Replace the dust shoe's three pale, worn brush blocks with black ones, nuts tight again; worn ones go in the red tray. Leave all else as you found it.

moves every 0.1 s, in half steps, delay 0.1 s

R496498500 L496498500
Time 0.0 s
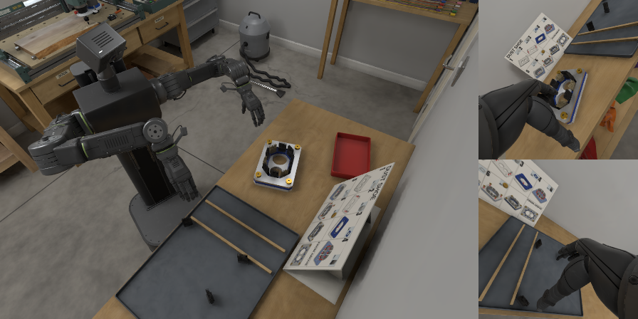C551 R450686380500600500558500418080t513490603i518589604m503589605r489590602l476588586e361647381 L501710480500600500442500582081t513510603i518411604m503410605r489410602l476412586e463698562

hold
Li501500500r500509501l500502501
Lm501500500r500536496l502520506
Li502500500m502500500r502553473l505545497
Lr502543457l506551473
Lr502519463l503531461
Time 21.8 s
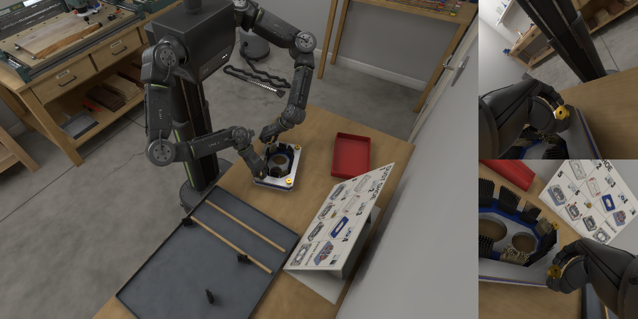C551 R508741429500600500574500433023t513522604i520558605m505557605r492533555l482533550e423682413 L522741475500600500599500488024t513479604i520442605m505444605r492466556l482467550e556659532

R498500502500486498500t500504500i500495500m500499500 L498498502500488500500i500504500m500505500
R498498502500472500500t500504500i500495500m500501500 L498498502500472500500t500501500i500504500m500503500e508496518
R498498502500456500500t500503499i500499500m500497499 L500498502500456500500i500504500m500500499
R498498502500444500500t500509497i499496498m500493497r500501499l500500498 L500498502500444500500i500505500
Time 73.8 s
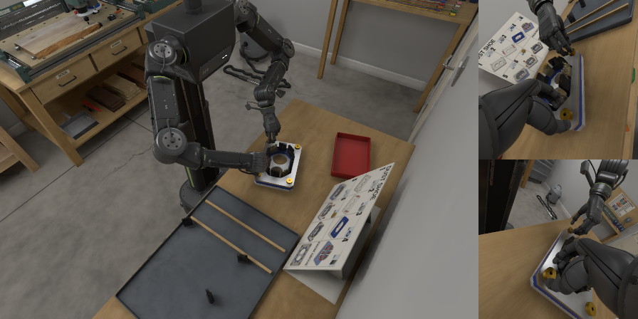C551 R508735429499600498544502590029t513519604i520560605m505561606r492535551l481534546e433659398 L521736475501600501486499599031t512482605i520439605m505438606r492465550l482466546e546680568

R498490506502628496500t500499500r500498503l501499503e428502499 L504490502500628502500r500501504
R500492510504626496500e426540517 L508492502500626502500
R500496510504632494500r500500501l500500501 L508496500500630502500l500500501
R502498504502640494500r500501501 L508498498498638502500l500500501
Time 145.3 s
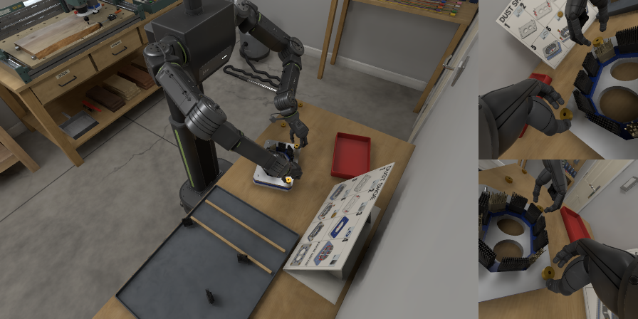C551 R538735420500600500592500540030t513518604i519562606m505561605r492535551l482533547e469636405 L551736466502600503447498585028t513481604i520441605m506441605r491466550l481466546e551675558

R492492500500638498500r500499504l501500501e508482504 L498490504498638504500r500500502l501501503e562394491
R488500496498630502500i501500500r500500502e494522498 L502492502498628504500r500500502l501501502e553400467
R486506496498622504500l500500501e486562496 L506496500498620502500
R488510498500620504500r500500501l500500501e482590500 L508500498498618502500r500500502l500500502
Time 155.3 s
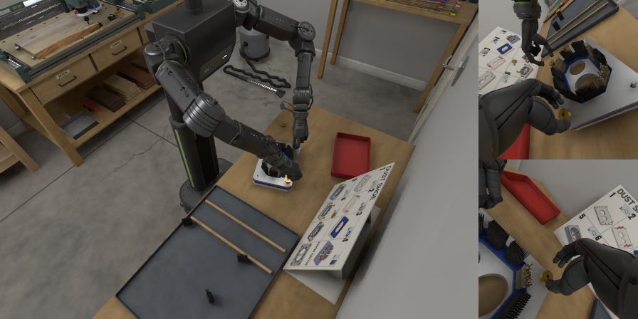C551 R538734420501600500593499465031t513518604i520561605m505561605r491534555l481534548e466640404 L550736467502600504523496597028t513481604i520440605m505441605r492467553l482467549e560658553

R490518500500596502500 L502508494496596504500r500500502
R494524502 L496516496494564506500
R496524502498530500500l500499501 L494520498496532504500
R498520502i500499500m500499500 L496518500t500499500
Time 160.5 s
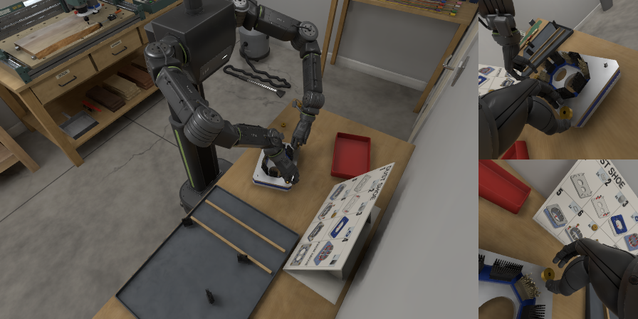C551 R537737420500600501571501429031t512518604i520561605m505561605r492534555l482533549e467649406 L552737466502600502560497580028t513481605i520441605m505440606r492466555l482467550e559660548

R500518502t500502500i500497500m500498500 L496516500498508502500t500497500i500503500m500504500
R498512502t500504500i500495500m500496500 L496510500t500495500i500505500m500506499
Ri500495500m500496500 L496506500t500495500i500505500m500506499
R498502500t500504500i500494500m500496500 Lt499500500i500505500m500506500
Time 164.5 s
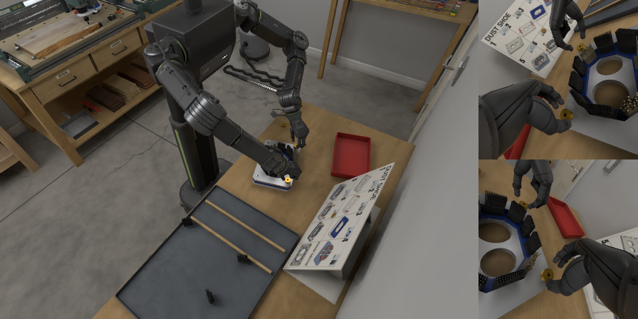C551 R538734420500600501599500516031t513518604i520562605m506561605r492533553l482533548e469632405 L550735466502600503471497596029t513482605i520441605m505440605r492466552l482467547e556667558

R492506500500620500500r500500502e476564490 L506498502498618504500r500500502l500500501
R490510500500614502500l500500501e476590496 L508502498498612502500r500500502l500500501
R490514498500608504500e488590508 L508504496496606502500l500500501
R492518498498582504500 L504510494496582502500l501500502
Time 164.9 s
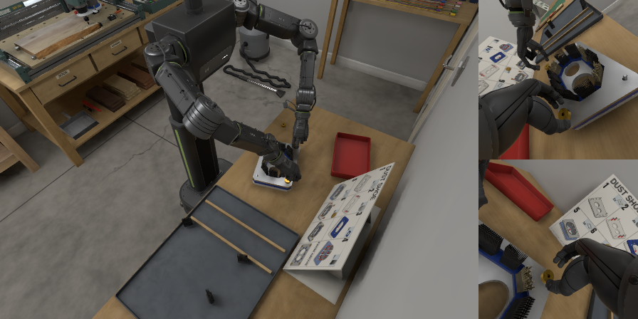C551 R538735420501600501589499454031t513518604i520562605m506561606r492533555l482533550e466642404 L551736467502600503534496594028t512481605i520441605m505440605r492466555l482467548e561657551

R494524500 L498516496
R498524502498522500500 L496520498
R498520502t500501501i500499501m500497500 L496518502t500496500i500502500m500502500
R498512502t500504501i500496501m500494500 L496512500t500494500i500505500m500505500
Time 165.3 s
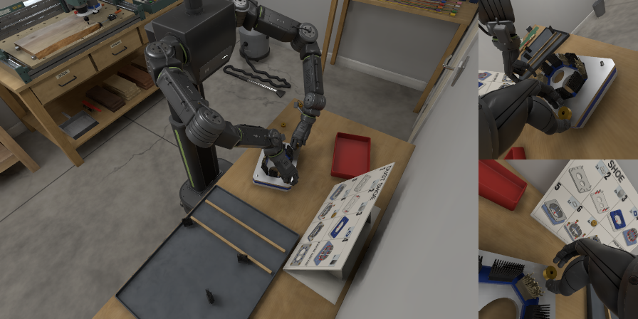C551 R537739420500600500572500431031t513518604i520562605m506561606r492533555l482533550e467649406 L551739466502600501559498581028t512481605i520441605m505440605r492466555l482467550e559660548

Ri500495500 Lt500494500
Rt500505500i500493500m500494500 Lt500497500i500505500m500505500
R498500502500498500500t500506500i500493500m500494500 Lt500500499i500505500m500505500
R498500500500488500500t500501500i500494500m500494500 L498500500500488500500i500503500m501500500
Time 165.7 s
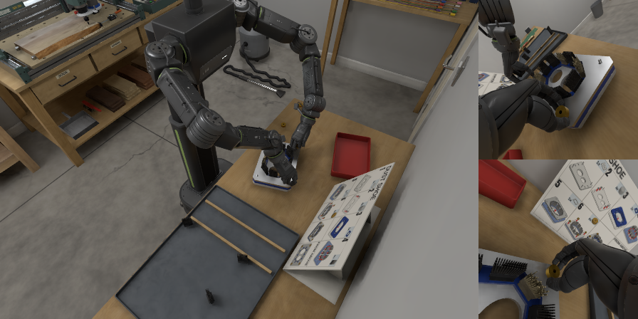C551 R537740420500600500572500430020t512522605i520556606m506554606r492533555l482533550e467650406 L551740466502600501559498581020t513478605i520446605m505445605r492466555l482467550e559661548

R498500500500472500500t500504499i500497499m500498499 L498500500500472500500t501490498i499502499m500502499
R498500502500448500500t501511497i499495498m499495497r500501499l500500499 L500500502500448498500t502482496i499504499m500504498r500500498l500500498
R498498502500428500500t502518494i499492497m499493496r500500497l501500498e470490479 L498500502500428498500t502481495i499506498m500506497e508482520
R498498502500412500500t502519494i499491497m499492497 L496498502498412500500t501481494i499508497m500508496r500500497l500500498
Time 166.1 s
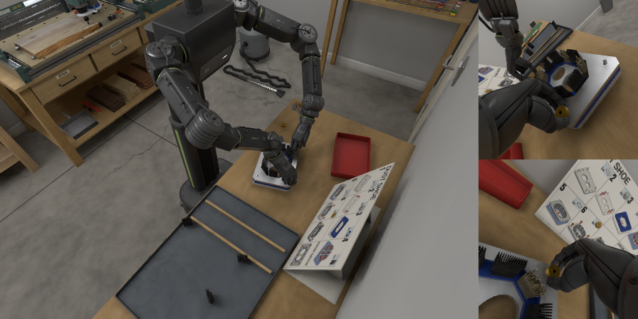C551 R537740420500600500582500443017t513523605i520554606m505552605r492534555l482533549e464648404 L551740466502600502545497589018t513476605i520446606m505446605r492466554l482467549e560658550

R498498500500402500500i499489497m500491497r500500498l501501498e478482482 L494498500496404500500i499509497m499509496l500500498
R498498502500398500500m500491496r500500498l501500498 L494498498494398500500r500500498
R498498504502394498500t501518494r500500498l500500498 L498498498494390498500r500500498l500500498
R498498502502390498500i498489496r500500498l500500498 L500496500494386496500
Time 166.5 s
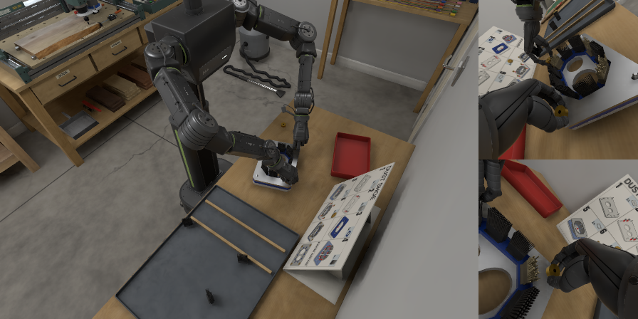C551 R537740420499600499600501491016t513524604i520554606m505551605r492534552l483533547e463644402 L551740466501600503497497600016t511475604i520448605m505445605r492466552l482467546e557665556

R500496502502390496500e567452535 L502496500494384496500t504482494i498507498r500500498l500499498
R498494500500390498500r500500498l500500498e561484535 L502498500496384496500
R496496502500388502500e541518531 L502498500496384496500r500500498l500499498
R494498500498396504500i499491497m500494497r500501498l500501499e524540526 L500498502498392496500
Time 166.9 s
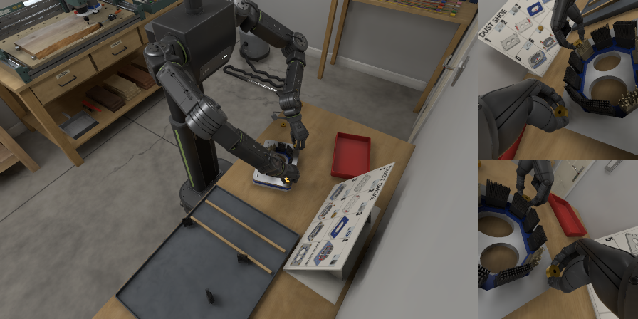C551 R538740420503600500588497547016t512523604i520553605m505551605r492533549l482533544e471639407 L551740466500600501441499581016t512475604i520447605m504446605r492466549l482466544e549678556

R492498500498418504500 L498498502498414496500
R492496498498446504500e510536514 L498496502500442496500i499508497r499499499l500499499
R494494500498470502500e504520508 L498494502500468498500
R494492500t503518494i498490497m500491497r500501499l500501499 L498492502
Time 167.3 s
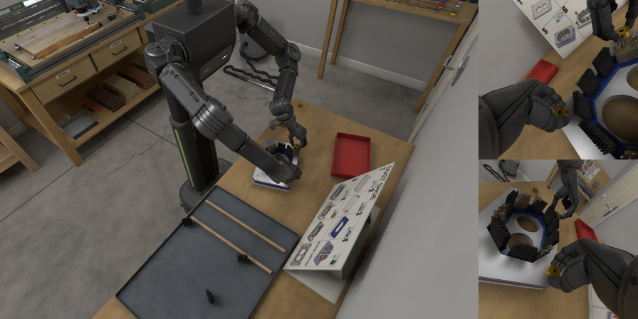C551 R537740420501600500560499580016t511524604i521553605m505552605r492534548l482534544e473644409 L551740466501600500412501548016t513475604i520447605m504446605r492466548l482465543e544684551

R496490500e496504498 L498488502
R496490500e494504496 L498488502r500499499
Re496504498
hold
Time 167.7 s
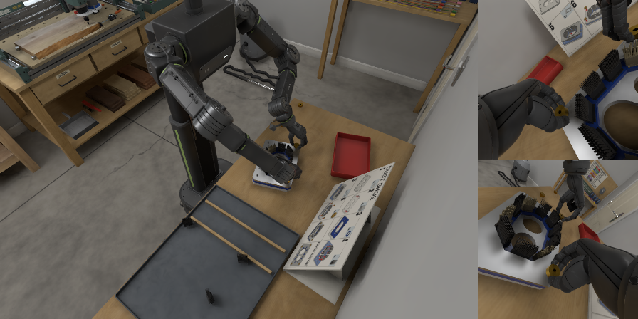C551 R537739420500600500557500582016t512524604i521554606m505552605r492535547l482535543e472644408 L551738466501600501410501545016t513475604i520447605m504446605r491465547l482465542e544684551

R498496502
hold
hold
hold
Rt503518494i497489496r499501499
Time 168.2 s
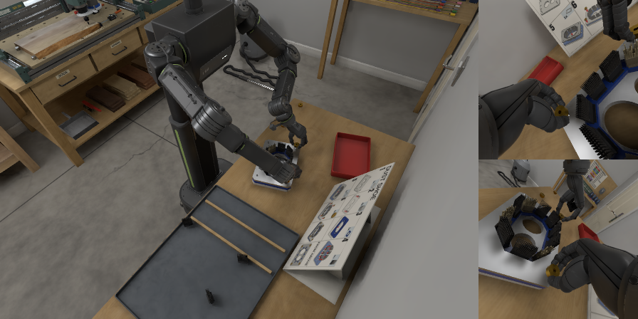C551 R537738420500600500557500582016t512524604i521554606m505552605r492535547l482535543e472644408 L551738466501600501411501545016t513475604i520447605m504446605r492465547l482465542e544683550

hold
R498498504 Lt501483494r500499500
hold
hold
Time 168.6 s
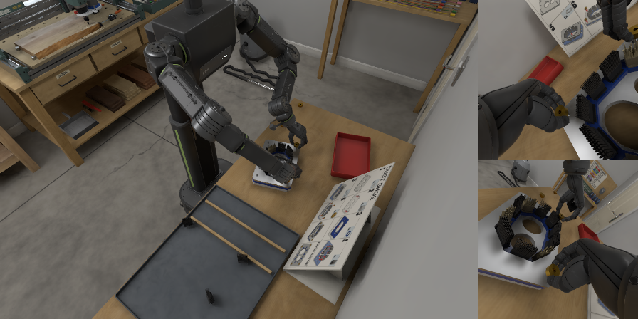C551 R537738420500600500557500582016t514524604i519554605m505551605r491536547l482535543e472644408 L551738466501600501411501545016t513475604i520447605m504446605r492464547l482465542e544683550

hold
R498474502e496488494 L498478500e546446477
R500456506500502500500e488474486 L500462504e569410471
R507450532500510500500e488466484 L514456524500506498500e576400495
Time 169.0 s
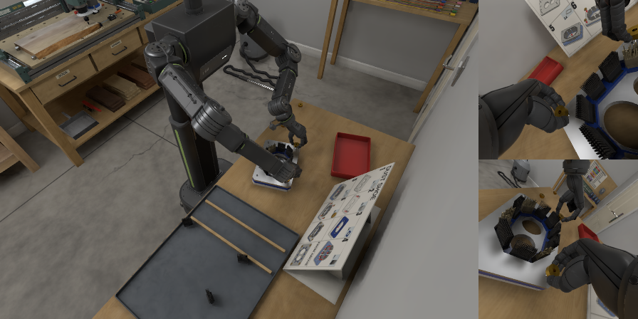C551 R537736420500600500557500582016t514524604i519554605m505551605r491536547l482535543e471642407 L551736465501600500411501545016t513475604i520447605m504446605r492464547l482465542e548678549

R517458568500522500500e498468492 L529468551502512500500e557420537
R528472609500534500500t500518494m500493496e520466510 L548486583502522500500e540438585
R539482641500544500500 L560504607502530502500e526444618
R543490659502550500500 L570516623502536502500e515444634
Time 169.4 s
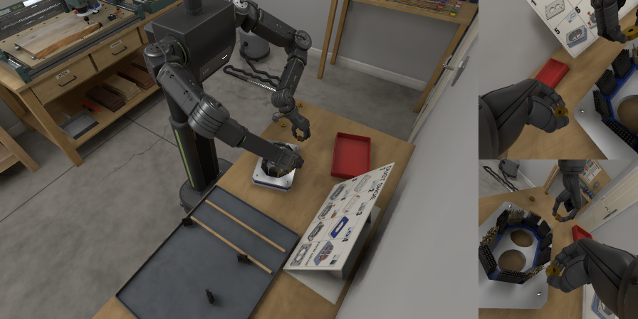C551 R541731433500600500569500573016t513524604i519554605m506551605r491536547l482535543e473636408 L557733475502600501415501553016t513475604i520447605m504446605r492464547l482465542e556667558

R543494665502552500500 L574520631500540502500e505442634
R541496657502550498500 L574522627500538502500e496442624
R537498647500548498500e594462614 L568520619500536500500e490446608
R535498643500548498500e582478618 L568520617500536500500e486446594
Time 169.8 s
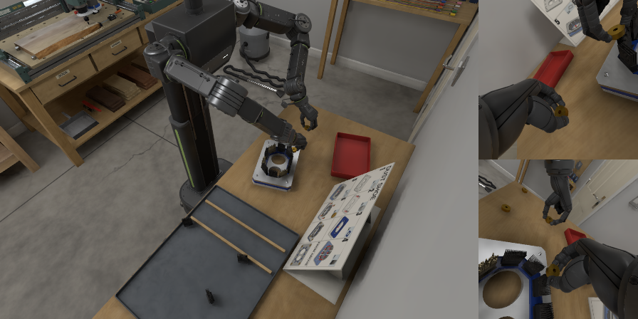C551 R548730458500600501586499552016t513524604i519554605m506551605r491536547l482535543e488628422 L568736494501600501428500569016t513475604i520447605m504446605r492464547l482465542e556658578

R535500647498550500500e572500619 L568520621500538500500
R537506651498552500500e560522613 L572522627500540500500
R537516657498552500500e546556603 L572522629500540500500
R533538643500542500500e530596585 L570522623500538502500
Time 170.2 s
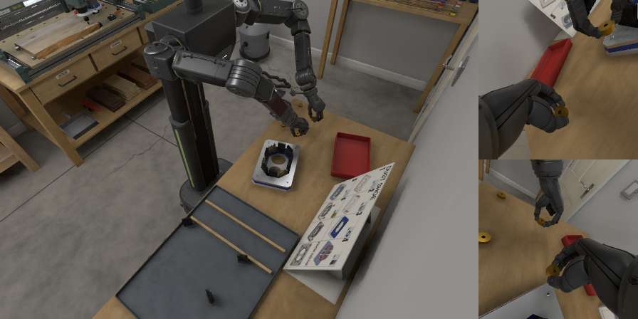C551 R555731481501600500596499527016t513524604i519554605m506551605r491536547l482535543e498630440 L579740513501600501444500583016t513475604i520447605m504446605r492464547l482465542e554650590

R524566618e509630564 L564520611500534500500
R516582580500514500500e493638546 L554520587500526500500t500483495
R509582548t500518494i499489497m499493498e481628530 L539524559500518498500
R502568524e478600520 L523526536
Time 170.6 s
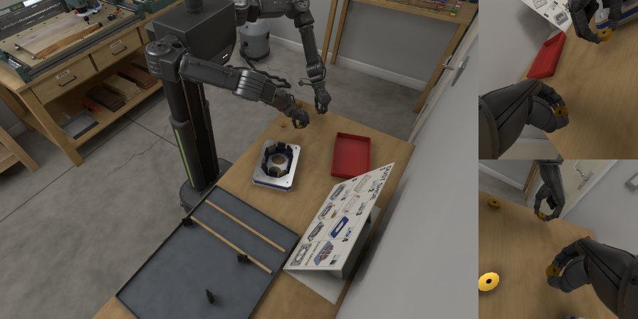C551 R558742497500600500599500515016t513524604i519554605m506551605r491536547l482535543e499648448 L588744528501600501458500591016t512475604i520448605m504446605r492464547l482465542e556642590

R500550510500500498500e480574512 L510524518
R498534502e482552504 L500520508
R498522500e486540502 L498516504
R498514498e490528502 L496510500
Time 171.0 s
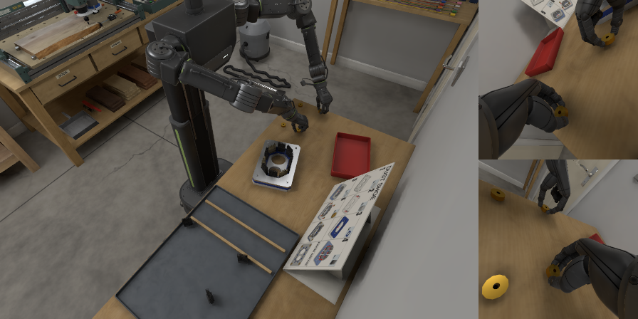C551 R558749498500600500599500515016t511524604i520554606m505552606r491536547l482535543e496658450 L590748531501600501460500592016t511475604i520448605m504446605r492464547l482465542e556644588

R498508498 L496506498
hold
Rt503517494m500492496
hold
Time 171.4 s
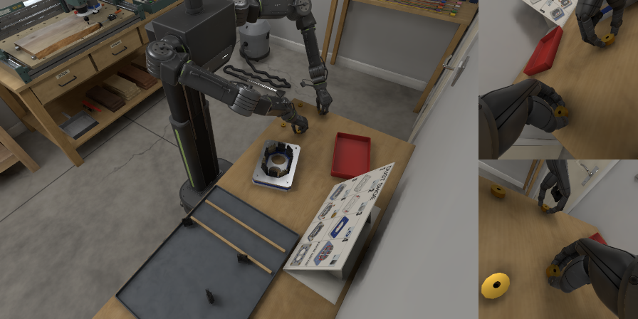C551 R559750498500600500599500515015t511524604i520554606m505552605r491536547l482535543e495660449 L590749530501600501460500592016t511475604i520448605m504446605r492464547l482465542e556645587

hold
Lt502482495
hold
R496498498 L496498498
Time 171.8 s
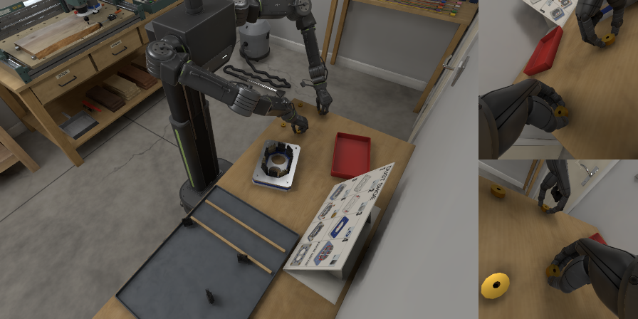C551 R559750498500600500599500515016t512524604i520553606m506551605r491536547l482535543e495660449 L590749530501600501460500592016t512475605i520448605m504446605r492464547l482465542e556645587

R496500496
L494498498
hold
hold
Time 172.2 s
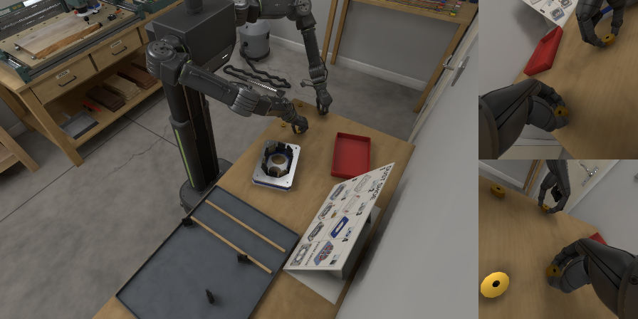C551 R559750498500600500599500515015t512524604i520553606m506551605r491536547l482535543e495660449 L590749530501600501460500592016t512475605i520448605m504446605r492464547l482465542e556645587

hold
Rt502513496i499492497m500495498 L496502500
Rt500504499i500498499m500499499e496508498 L496504498
Rt500499500i500501500m500501500 L496504498t503482494
R496496500t500499500i500501500m500501500e492514494 L498502498t502487496i499506498m500507498
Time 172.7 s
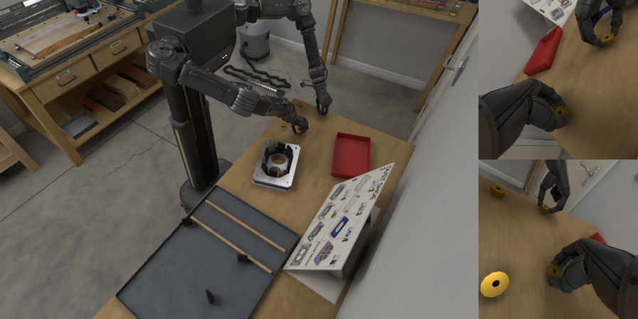C551 R559750498500600500599500515017t512523604i520554605m506552605r491536547l482535543e494661449 L590749530501600501460500592016t512475605i520448605m504446605r492464547l482465542e556645587

R496488498t500499500i499502500m500502500e492508490 Lt500495499i500502499m500502499
R496476500t500498500i499503500m500503500e494502484 Lt499500500i500499500m500499500
R496462500t500494500i500507500m500508500r500500501l500500501e494496478 Lt499501500i500499500m500499500
R496450500t500492500i500508500m500510500r500499503l500499503e493492472 L496498500t500502500i500498500m500498500
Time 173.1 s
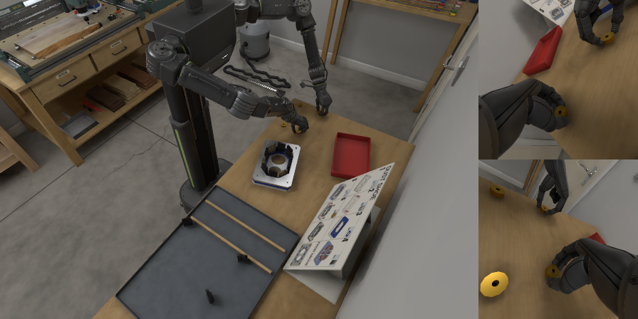C551 R558748498500600500599500515023t512521604i519557606m506555605r491536547l482535543e493661446 L590750530501600501460500592019t512477605i520446605m504444605r492464547l482465542e556646587

R494442492t500495500r500498506e489492462 L496488500t500502500i500498500m500498500
R490434484r500500504l501498504e485492452 L496476500t500507499i500494500m500494500r500501501l500501501
R481418468r500500502l500500503e473492433 L496460500t501508499i500491500m500492500l501502502
R473406451502502500500t500498500i500501500m500502500r500500502e462486417 L494452498t501501499i500498500m501499500r500502505l500501503
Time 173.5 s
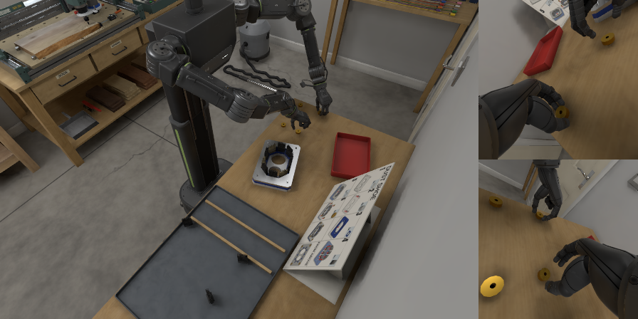C551 R558739496500600500599500515037t512515604i519564606m506564605r491535552l482533547e491660439 L590748530501600501460500592028t512481605i520442605m504440605r492465547l482465543e556643588

R460410419508510502500t501493500i500506500m500507500l500500501 L488460492500496502500t501503500i500496500m501496500r500501504l500500504
R448428391514518504500r500500502l500500501 L480474482498490504500t500508500i500492500m501492500l500501504
R437456367520526504500 L465486471496484508500i500491500r500500502l500500503
R429478355524532504500r500500501l501500501e394488382 L455492459496478510500t500506500m500495500
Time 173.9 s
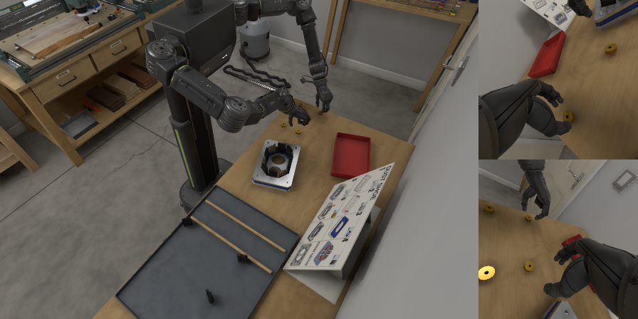C551 R552727484500600504600500509048t513509604i520570606m506570605r491535554l481534549e481657422 L588742529500600500457500590043t512488604i520434605m505432605r492466552l482467548e555641591

R425490349526534504500e382490390 L441490447494470512500r500500502l500500501
R423496347526536504500r500499501e374490402 L431490435492462514500
R423498347528536501500l500499501e368488414 L423488427490456516500r500500502
R423500347528536499500e367482427 L418486422486452516500l501500501
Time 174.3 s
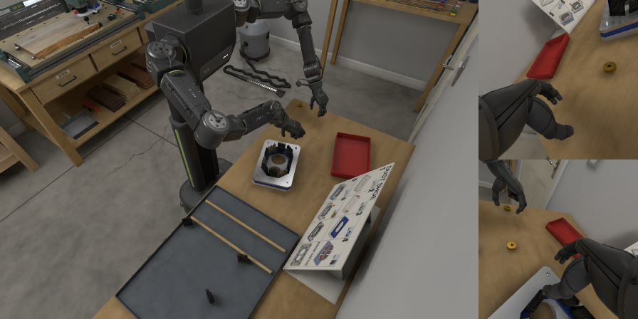C551 R542725462500598517600501492050t513508604i520570606m506571605r491534555l482533549e463656406 L579741520493600497444498583050t512492604i520430605m505430605r492466554l481467549e552648594

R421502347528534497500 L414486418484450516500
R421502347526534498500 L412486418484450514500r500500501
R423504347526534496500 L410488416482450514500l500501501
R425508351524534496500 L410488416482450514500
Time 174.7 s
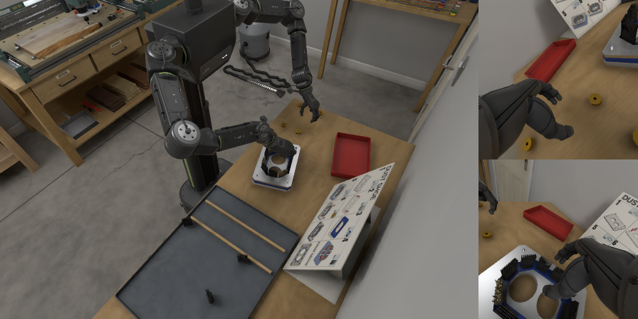C551 R530725439506595531596503474050t513508604i520570606m506571605r491534555l482533550e442653397 L566740507486598488424498565050t512492604i520430605m505429605r492466555l482467550e550657591

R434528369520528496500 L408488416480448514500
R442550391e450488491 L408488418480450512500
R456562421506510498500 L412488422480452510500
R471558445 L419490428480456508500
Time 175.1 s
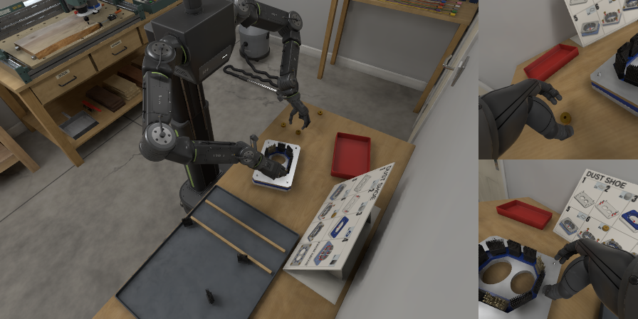C551 R521730419512591540592504461050t513508604i520570606m506571605r491534555l482533550e431651395 L552738494484595474410497543050t512492604i520430605m505429605r492466556l482468551e548669584

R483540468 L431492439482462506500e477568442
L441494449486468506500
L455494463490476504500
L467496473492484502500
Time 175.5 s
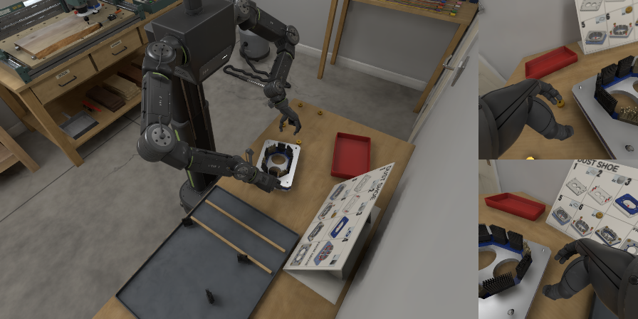C551 R518736414513591540592504460050t513508604i520570606m506571605r491534555l482533550e431652395 L542737484487592463403496524050t512492604i520430605m505429605r492466556l482468551e545678576

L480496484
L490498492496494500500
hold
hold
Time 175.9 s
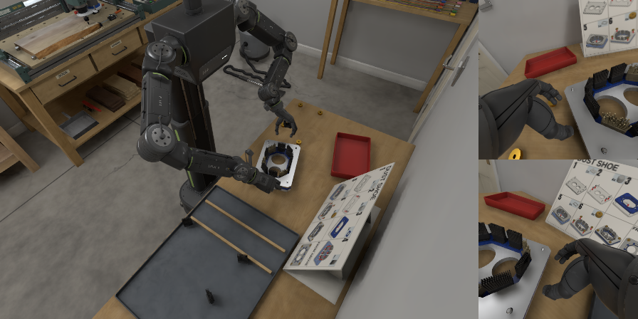C551 R518736414513591540592504460050t513508604i520570606m506571605r491534555l482533550e431652395 L539736481489591460402496519050t512492604i520430605m505429605r492466556l482468551e543681574

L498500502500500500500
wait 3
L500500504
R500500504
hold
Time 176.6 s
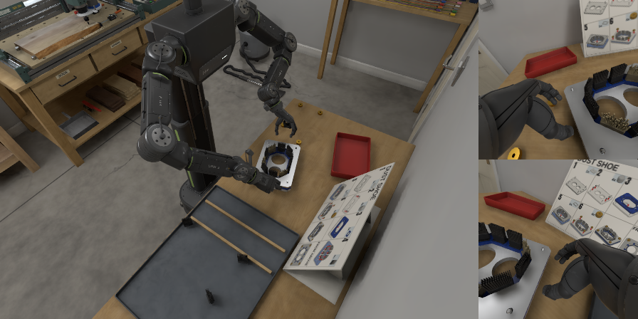C551 R518736414513591540592504460050t513508604i520570606m506571605r491534555l482533550e431652395 L539736481489591460402496518050t512492604i520430605m505429605r492466556l482468551e543681574

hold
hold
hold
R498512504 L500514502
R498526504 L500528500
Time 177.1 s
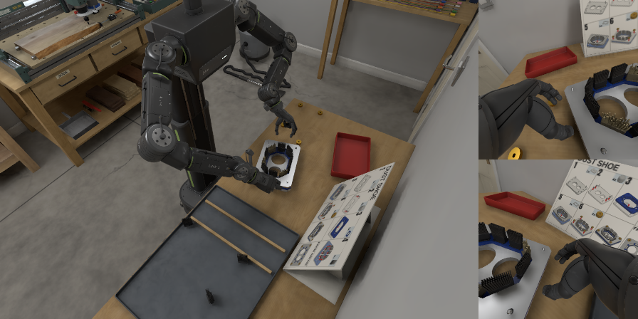C551 R518736414513591540592504460050t513508604i520570606m506571605r491534555l482533550e431653395 L539737481489591460402496518050t512492604i520430605m505429605r492466556l482468551e543681574

R498540506 L500540500500502500500
R500544506500502500500 L500542498
R500536510 L498536496
R502528512 L498526490
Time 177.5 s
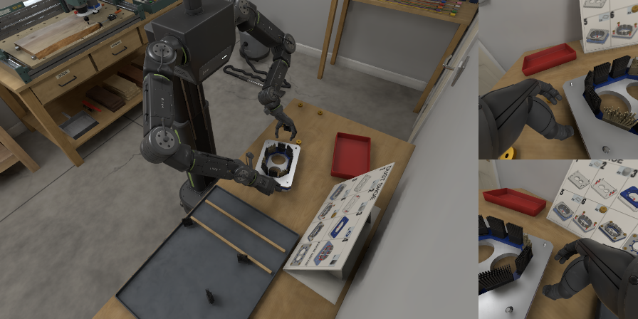C551 R519743415513591540591505460050t513508604i520570606m506571605r491534555l482533550e432657397 L539743480488591460402496519050t512492604i520430605m505429605r492466556l482468551e541683573

R502516516 L496514488
R504508520 L494506484
R504500522 L492502482
R504498522 L492500482e502504478
